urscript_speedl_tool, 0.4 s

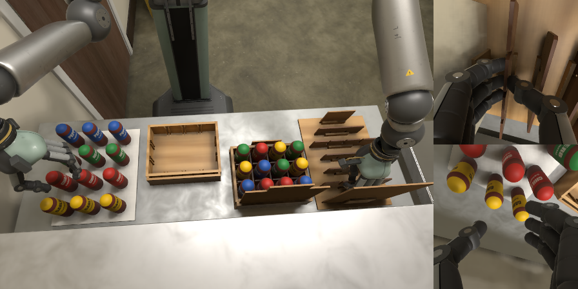R -355 556 153, 19 96 -21, 75 -1 66, 48, tips 0 -33 145, 23 32 146, 0 32 146, -23 32 146. L 409 706 188, 1 98 -22, -6 22 97, 0, tips 0 9 144, 23 -7 147, 0 -7 146, -23 -7 146. Base. Camera 769, 1 92 39, 100 -1 0

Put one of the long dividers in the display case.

speedl(in_tool([0.000, 0.000, 0.000, 0.00, 0.00, 0.00]), a=5) # right
rq_move(159) # right
set_thumb([0.000, 0.000, 0.000]) # right
set_index([0.000, 0.000, 0.000]) # right
set_middle([0.000, 0.000, 0.000]) # right
set_ring([0.000, 0.000, 0.000]) # right
speedl(in_tool([0.012, -0.010, -0.161, 0.00, 0.09, 0.38]), a=5) # left
rq_move(255) # left
set_thumb([0.000, 0.000, 0.000]) # left
set_index([0.000, 0.000, 0.000]) # left
set_middle([0.000, 0.000, 0.000]) # left
set_ring([0.000, 0.000, 0.000]) # left
set_base([0.000, 0.000, 0.000])
